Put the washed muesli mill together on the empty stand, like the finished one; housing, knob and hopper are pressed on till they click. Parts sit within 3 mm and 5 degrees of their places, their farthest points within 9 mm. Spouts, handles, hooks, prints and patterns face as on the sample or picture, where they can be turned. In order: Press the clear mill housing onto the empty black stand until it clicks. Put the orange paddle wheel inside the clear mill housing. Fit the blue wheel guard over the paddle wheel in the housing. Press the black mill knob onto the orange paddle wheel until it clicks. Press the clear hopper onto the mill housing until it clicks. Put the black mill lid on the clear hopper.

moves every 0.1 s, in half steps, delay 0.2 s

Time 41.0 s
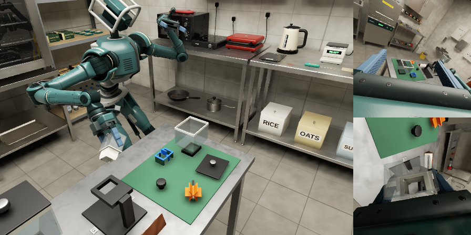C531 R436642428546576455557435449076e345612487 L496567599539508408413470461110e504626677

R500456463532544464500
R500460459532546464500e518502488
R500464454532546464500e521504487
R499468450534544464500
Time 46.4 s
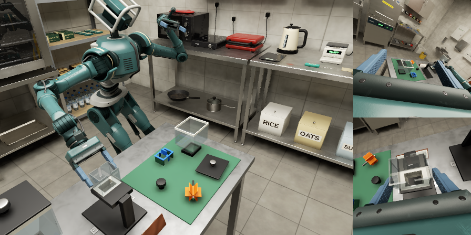C531 R434643394561565455441500420088e355608480 L496567599539508408413470461110e504626677

R501436544508510497460e479502513
R539440551510516496460e500498500
R568460554514520493460
R585482555515522491500
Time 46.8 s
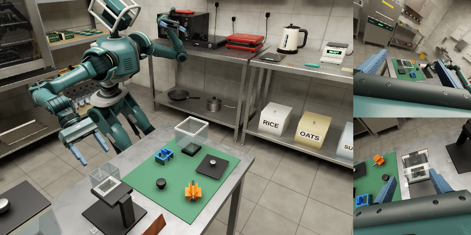C531 R433629404559566453434505425065e351610483 L496567599539508408413470461110e504626677

R591502551517526490500
R593512547520528489500
R594522546520528489500
R594530544520530489500
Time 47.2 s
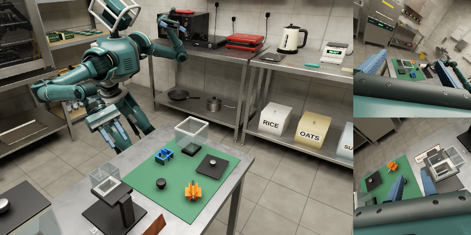C531 R453627415555568451422519440034e358605478 L496567599539508408413470461110e504626677

R597538543521532487500
R598546541522534488500
R598556534522534488500
R597564532521532485500
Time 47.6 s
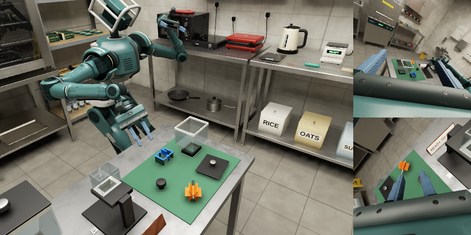C531 R474636425549571450413534464034e375600472 L496567599539508408413470461110e504626677

R591574525521530487500e603494493
R586584518520530489500e604502500
R573590507515526489500e593514506
R555590497512520492500e579522509
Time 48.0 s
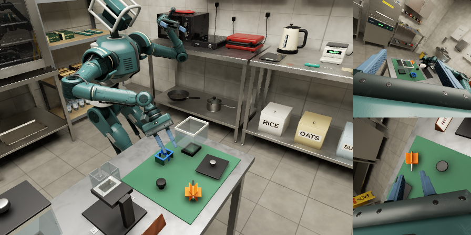C531 R495652430544575450412546491034e398599470 L496567599539508408413470461110e504626677

R532568492509512495500
R514544493506506496500
R504520495
hold
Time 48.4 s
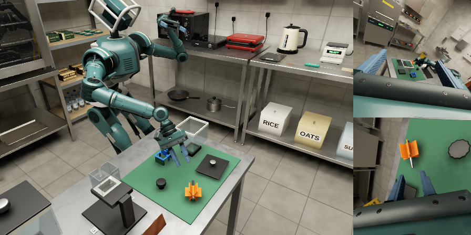C531 R503667429542577451413550504034e410603472 L496567599539508408413470461110e504626677

R501498498
hold
R501502498
R508510490
R518522482
R523534475
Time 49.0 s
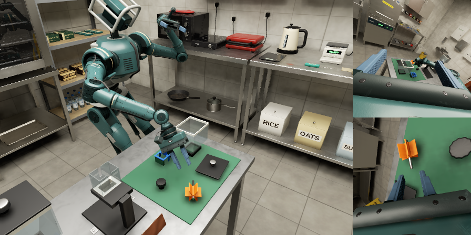C531 R504668428542577451413550504034e412604473 L496567599539508408413470461110e504626677

R524544473
R523546471
R522544472500500500486
R520538478
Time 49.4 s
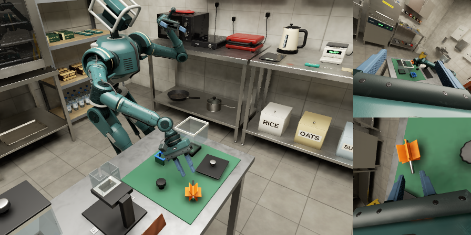C531 R509676423542577452413550504034e421610476 L496567599539508408413470461110e504626677

R517530481
R509516489
hold
hold
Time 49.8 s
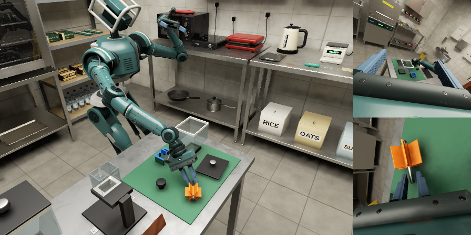C531 R513684418542577452413550504020e429616481 L496567599539508408413470461110e504626677

R500500500498500499480
hold
R500500500500500500500
hold
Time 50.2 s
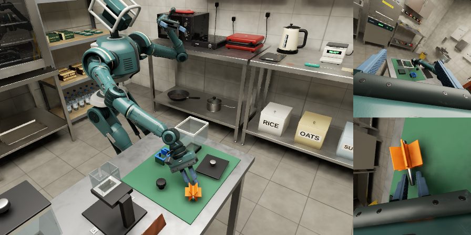C531 R513684418542576451414550503010e429616481 L496567599539508408413470461110e504626677

hold
hold
R500482500
R500460500499498502500
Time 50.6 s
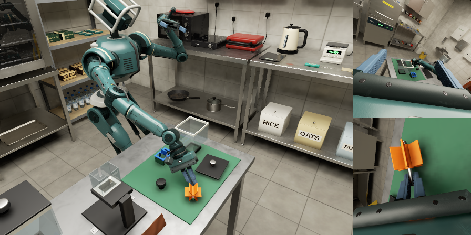C531 R513684418542576451414550504009e429616481 L496567599539508408413470461110e504626677

R494428498497494507500
R486402496494488515500
R469386491491480522500
R451386488487476525500
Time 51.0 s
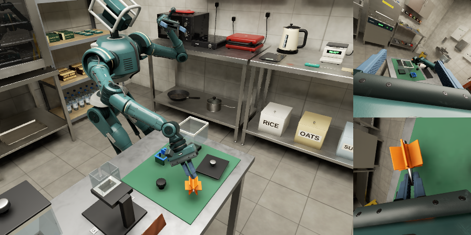C531 R512669417540577451411545498009e425608477 L496567599539508408413470461110e504626677

R433394483486472529500e438444478
R420404480486468533500e436450482
R408414477485468537500e430464486
R398426475482466538500e425474488
